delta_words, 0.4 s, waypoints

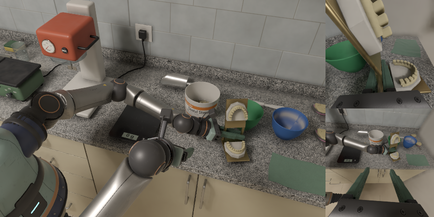R 40 574 492, 30 66 69, 92 0 -39, 61. L 290 785 730, 95 32 6, 6 -1 -100, 10. Camera 829, 0 67 75, 100 0 0

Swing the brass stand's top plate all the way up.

R right 0 tipaway 0 L right 1 down 18 away 2 tipaway 0 close 10
